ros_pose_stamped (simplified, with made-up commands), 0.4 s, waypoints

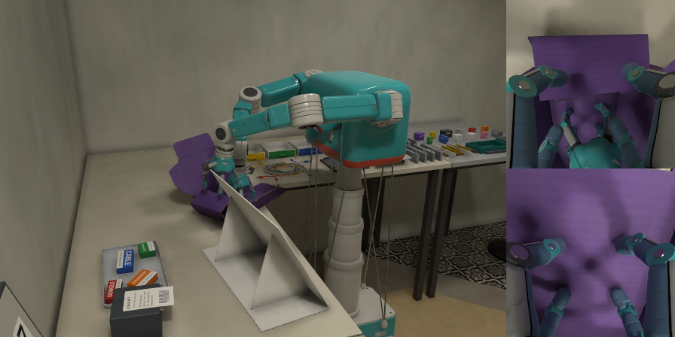R 467 1 835, 0 0 -100, 10 100 0, 66, tips 0 -40 123, 39 0 123, 0 39 123, -39 0 123. L 563 87 948, 13 -19 -97, 98 -15 15, 84, tips 0 46 123, 38 0 123, 0 -52 123, -37 0 123. Base. Camera 888 1508 1538, -28 -90 -34, -95 31 -1
right_pose: {position: {x: 0.4674, y: 0.0015, z: 0.8351}, orientation: {x: -0.049, y: -0.999, z: 0.000, w: 0.000}}
right_gripper: {position: 0.0659}
right_thumb: {thumb_x: 0.0000, thumb_y: -0.0398, thumb_z: 0.1233}
right_index: {index_x: 0.0390, index_y: 0.0000, index_z: 0.1229}
right_middle: {middle_x: 0.0000, middle_y: 0.0395, middle_z: 0.1230}
right_ring: {ring_x: -0.0391, ring_y: 0.0000, ring_z: 0.1229}
left_pose: {position: {x: 0.5631, y: 0.0871, z: 0.9484}, orientation: {x: 0.759, y: 0.642, z: -0.012, w: 0.112}}
left_gripper: {position: 0.0845}
left_thumb: {thumb_x: 0.0000, thumb_y: 0.0464, thumb_z: 0.1230}
left_index: {index_x: 0.0380, index_y: 0.0000, index_z: 0.1234}
left_middle: {middle_x: 0.0000, middle_y: -0.0515, middle_z: 0.1230}
left_ring: {ring_x: -0.0371, ring_y: 0.0000, ring_z: 0.1231}
base: {forward: 0.0000, left: 0.0000, turn_left: 0.000}

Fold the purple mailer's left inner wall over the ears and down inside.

right_pose: {position: {x: 0.4628, y: -0.0003, z: 0.8212}, orientation: {x: -0.044, y: -0.999, z: 0.013, w: 0.005}}
right_gripper: {position: 0.0679}
right_thumb: {thumb_x: 0.0000, thumb_y: -0.0393, thumb_z: 0.1235}
right_index: {index_x: 0.0346, index_y: 0.0000, index_z: 0.1231}
right_middle: {middle_x: 0.0000, middle_y: 0.0413, middle_z: 0.1250}
right_ring: {ring_x: -0.0381, ring_y: 0.0000, ring_z: 0.1239}
left_pose: {position: {x: 0.5547, y: 0.1023, z: 0.9422}, orientation: {x: 0.763, y: 0.646, z: -0.002, w: 0.015}}
left_gripper: {position: 0.0700}
left_thumb: {thumb_x: 0.0000, thumb_y: 0.0385, thumb_z: 0.1230}
left_index: {index_x: 0.0292, index_y: 0.0000, index_z: 0.1234}
left_middle: {middle_x: 0.0000, middle_y: -0.0437, middle_z: 0.1230}
left_ring: {ring_x: -0.0293, ring_y: 0.0000, ring_z: 0.1231}
base: {forward: -0.0001, left: 0.0000, turn_left: 0.000}
